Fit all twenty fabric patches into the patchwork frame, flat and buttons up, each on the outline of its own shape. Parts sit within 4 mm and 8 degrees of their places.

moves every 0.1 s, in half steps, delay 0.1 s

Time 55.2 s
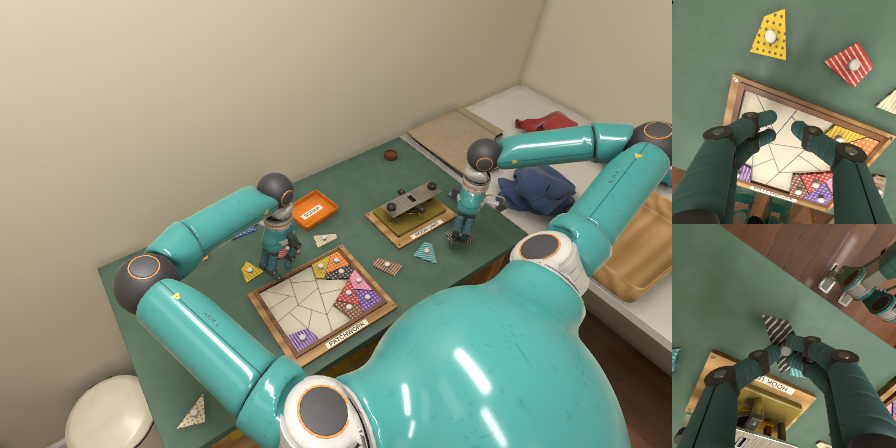C547 R574704429497600495465494406005t500488644i512510646m488509646e646625413 L465703401497600495563506578016t500517645i512484647m488484646e428635342

R395484464499494502500e421538578 L454498522500540500500
R386496459500494500500 L446502526500548500500
R383504457500492500500m500497499 L443508526500550500500
R384508455500492500500i500498499 L444510524500550500500
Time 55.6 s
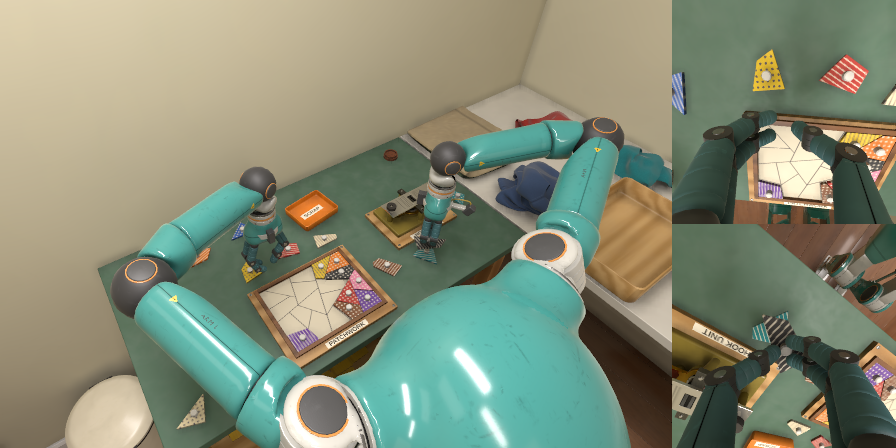C547 R551701421498600495470494405005t500488644i512510646m488509646e630634429 L455703406496600496584506554016t500517645i512484647m488484646e427636341

R385508458500494500500e367538552 L453512523502544501500
R386508456500494500500e367526536 L462514518502534501500
R386510456500492500500 L473512511500524500500
R386510456499492502500 L484510507500516500500
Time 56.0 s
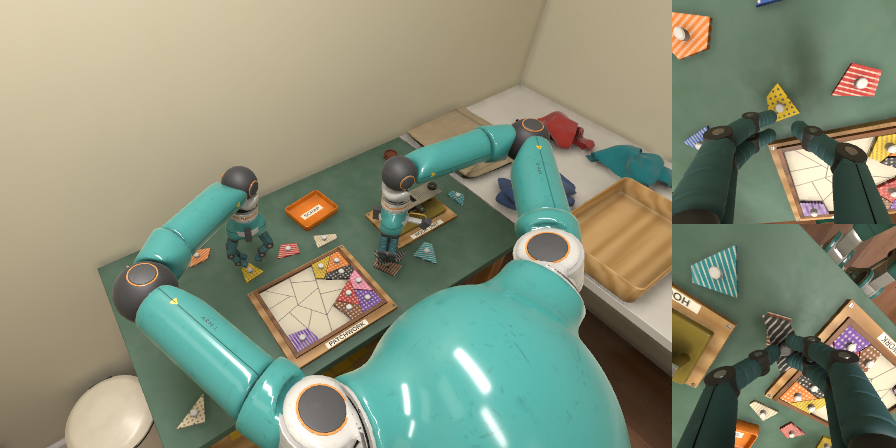C547 R526702411499600495475494403005t500488644i512510645m488509646e601642441 L445706410495600498596505527016t500517645i512484647m488484646e426639341

R387510455499492502500 L493508505
R390508457502492501500t500504499i500497499m500496498 L499502502
R402512462502494501500
R422514470499496502500e420506478
